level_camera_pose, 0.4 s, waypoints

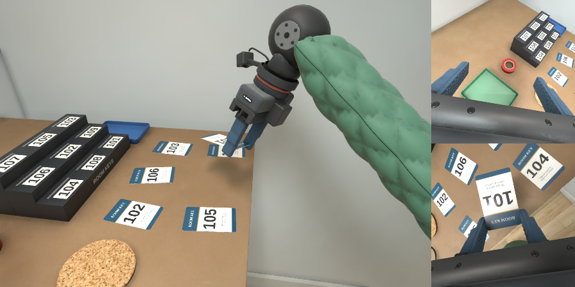R 43 261 447, -38 92 6, 64 22 73, 53. L -332 127 130, -30 62 72, 93 4 36, 110. Camera 338, 0 50 87, 100 1 0
R511565362462592506564522573053 L417532283470562572593504536110

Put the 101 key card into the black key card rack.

R502559364456590507583538540050 L417532282470562572593504536110
